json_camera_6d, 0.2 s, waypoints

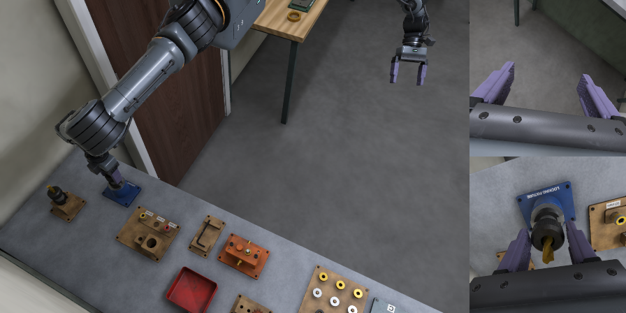R -430 65 1218, 3 55 83, 85 43 -31, 52. L 646 -283 1313, -8 99 15, -100 -7 -7, 94. Base. Camera 2018, -3 -55 -83
{"right": {"position": [-0.430, 0.065, 1.218], "rotation": [0.527, -0.717, 0.456, 0.849, 0.426, -0.311], "gripper": 0.052}, "left": {"position": [0.646, -0.283, 1.313], "rotation": [0.055, 0.155, -0.986, -0.995, -0.072, -0.067], "gripper": 0.094}, "base": [0.000, 0.000, 0.000]}

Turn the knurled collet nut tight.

{"right": {"position": [-0.430, 0.065, 1.218], "rotation": [0.356, -0.785, 0.507, 0.934, 0.282, -0.218], "gripper": 0.052}, "left": {"position": [0.646, -0.283, 1.313], "rotation": [0.055, 0.155, -0.986, -0.995, -0.072, -0.067], "gripper": 0.094}, "base": [0.000, 0.000, 0.000]}
